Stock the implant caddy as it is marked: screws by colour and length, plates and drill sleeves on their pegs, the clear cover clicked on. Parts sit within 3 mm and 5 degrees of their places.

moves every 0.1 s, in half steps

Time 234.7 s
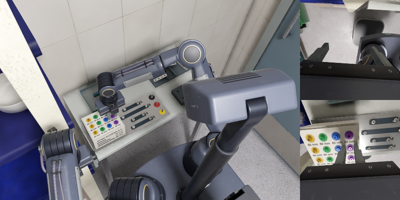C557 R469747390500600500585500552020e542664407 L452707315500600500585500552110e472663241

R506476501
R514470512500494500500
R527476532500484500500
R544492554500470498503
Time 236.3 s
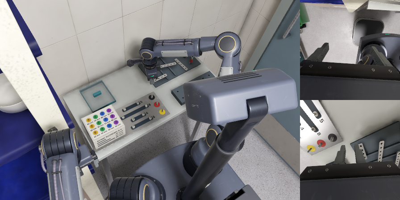C557 R512753444510599505481497598023e580672425 L452707315500600500585500552110e472663241

R557520570498452493500e532524512
R543522552499466496500
R526522529500484498500
R512516511
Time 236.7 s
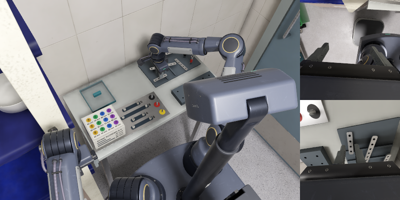C557 R523758458512599506453500588023e585677427 L452707315500600500585500552110e472663241

hold
R502500500
hold
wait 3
R499498498
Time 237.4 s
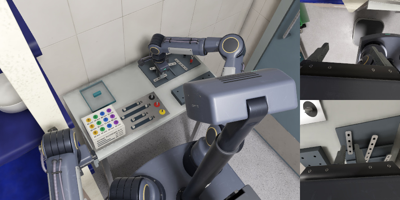C557 R523759459512599507453500588023e585677427 L452707315500600500585500552110e472663241

hold
hold
R500500498
hold
R503500497
